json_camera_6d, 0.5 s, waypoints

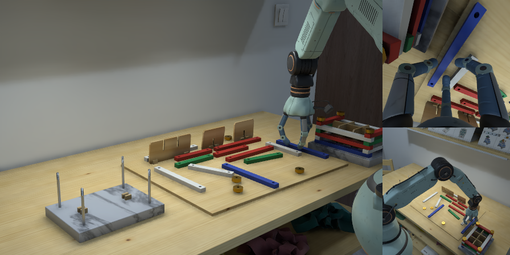R 336 44 1561, -1 96 28, -77 17 -62, 40, tips 0 -28 147, 24 14 147, -24 14 147. Base. Camera 514, 1 -96 -28
{"arm": {"position": [0.336, 0.044, 1.561], "rotation": [0.643, 0.219, -0.734, -0.766, 0.175, -0.619], "gripper": 0.040, "thumb": [0.000, -0.028, 0.147], "index": [0.024, 0.014, 0.147], "middle": [-0.024, 0.014, 0.147]}, "base": [0.000, 0.000, 0.000]}

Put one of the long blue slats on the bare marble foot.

{"arm": {"position": [0.336, 0.058, 1.565], "rotation": [0.650, 0.218, -0.729, -0.760, 0.177, -0.625], "gripper": 0.040, "thumb": [0.000, -0.028, 0.147], "index": [0.025, 0.014, 0.147], "middle": [-0.024, 0.014, 0.147]}, "base": [0.000, 0.000, 0.000]}
